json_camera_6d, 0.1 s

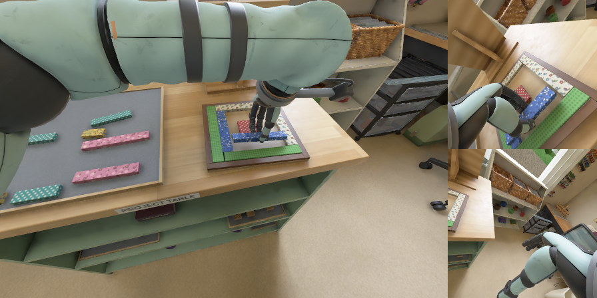R 333 7 134, -10 64 76, 56 -59 58, 81, tips 13 -10 103, 18 89 104, 3 90 105. L 80 -35 375, -6 80 59, 16 60 -79, 20, tips 13 -22 104, 18 -55 105, 3 -55 105. Base. Camera 1092, 0 -64 -77
{"right": {"position": [0.333, 0.007, 0.134], "rotation": [-0.820, -0.487, 0.302, 0.563, -0.590, 0.578], "gripper": 0.081, "thumb": [0.013, -0.010, 0.103], "index": [0.018, 0.089, 0.104], "middle": [0.003, 0.090, 0.105]}, "left": {"position": [0.080, -0.035, 0.375], "rotation": [0.986, -0.046, 0.160, 0.156, 0.596, -0.788], "gripper": 0.020, "thumb": [0.013, -0.022, 0.104], "index": [0.018, -0.055, 0.105], "middle": [0.003, -0.055, 0.105]}, "base": [0.000, 0.000, 0.000]}

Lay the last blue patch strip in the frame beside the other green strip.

{"right": {"position": [0.333, 0.007, 0.134], "rotation": [-0.820, -0.486, 0.303, 0.563, -0.591, 0.578], "gripper": 0.081, "thumb": [0.013, -0.010, 0.103], "index": [0.018, 0.089, 0.104], "middle": [0.003, 0.090, 0.105]}, "left": {"position": [0.080, -0.033, 0.377], "rotation": [0.987, -0.042, 0.158, 0.152, 0.596, -0.788], "gripper": 0.005, "thumb": [0.014, -0.033, 0.101], "index": [0.018, -0.049, 0.104], "middle": [0.004, -0.050, 0.103]}, "base": [0.000, 0.000, 0.000]}
